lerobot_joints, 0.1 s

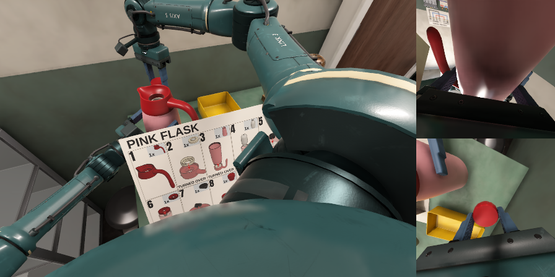R joints 100 49 -102 65 -83 89 -78, 562 -389 215, 0 -1 -100, 100 7 0, 52. L joints 61 -7 -95 55 25 38 41, 439 -287 192, -3 -98 21, 100 -3 0, 107. Torso joints 417. Base. Head -51 48. Camera 79 -62 543, 42 -52 -75, -78 -62 0
{"right_j1.pos": 100.0, "right_j2.pos": 48.5, "right_j3.pos": -101.7, "right_j4.pos": 64.9, "right_j5.pos": -83.1, "right_j6.pos": 89.0, "right_j7.pos": -78.4, "right_grip.pos": 47, "left_j1.pos": 61.5, "left_j2.pos": -7.1, "left_j3.pos": -95.4, "left_j4.pos": 54.9, "left_j5.pos": 24.6, "left_j6.pos": 38.0, "left_j7.pos": 41.0, "left_grip.pos": 97, "t1.pos": 417.0, "forward.pos": 0.0, "left.pos": 0.0, "turn_left.pos": 0.0, "pan.pos": -51.4, "tilt.pos": 48.3}

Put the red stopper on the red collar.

{"right_j1.pos": 106.2, "right_j2.pos": 49.6, "right_j3.pos": -102.4, "right_j4.pos": 70.5, "right_j5.pos": -80.8, "right_j6.pos": 94.1, "right_j7.pos": -88.0, "right_grip.pos": 38, "left_j1.pos": 61.6, "left_j2.pos": -7.0, "left_j3.pos": -95.4, "left_j4.pos": 55.2, "left_j5.pos": 24.6, "left_j6.pos": 37.8, "left_j7.pos": 41.1, "left_grip.pos": 88, "t1.pos": 417.1, "forward.pos": 0.0, "left.pos": -0.1, "turn_left.pos": 0.0, "pan.pos": -51.3, "tilt.pos": 48.3}
